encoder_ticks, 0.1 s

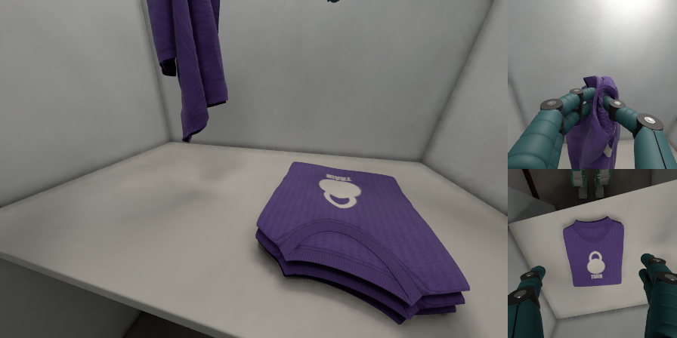R joints 108 34 -54 82 101 -113 -15, 440 -12 370, 1 0 -100, 0 100 0, 126, tips 0 -75 146, 12 74 147, -12 74 147. L joints 96 90 -27 100 -118 74 -51, 519 388 708, 99 8 -9, 8 -100 1, 3, tips 0 18 144, 12 -2 145, -12 -3 146. Torso joints 480. Base. Head 25 25. Camera 192 39 267, 82 38 -42, 42 -91 0
3281,2435,1434,2980,3192,764,1883,126,0,-75,146,12,74,147,-12,74,147,3145,3068,1737,3191,710,2886,1464,3,0,18,144,12,-2,145,-12,-3,146,480,0,0,2048,2331,2332

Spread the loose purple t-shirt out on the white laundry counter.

3280,2436,1434,2980,3192,764,1883,126,0,-75,146,12,74,147,-12,74,147,3196,3034,1731,3165,674,2904,1456,0,0,-12,128,12,20,132,-12,20,132,480,0,0,2048,2331,2332
